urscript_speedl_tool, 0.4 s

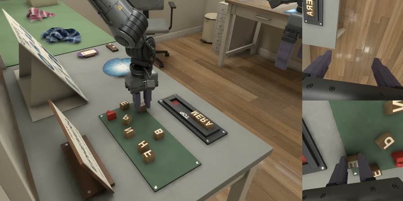R -32 475 633, 0 100 0, -87 0 -49, 27. L 380 279 578, 0 100 0, 84 0 55, 94. Camera 1305, 0 58 81, 100 0 0

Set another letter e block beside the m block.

speedl(in_tool([0.000, 0.000, -0.027, 0.01, 0.02, 0.02]), a=5) # right
rq_move(255) # right
speedl(in_tool([0.000, 0.000, 0.000, 0.00, 0.00, 0.00]), a=5) # left
rq_move(0) # left
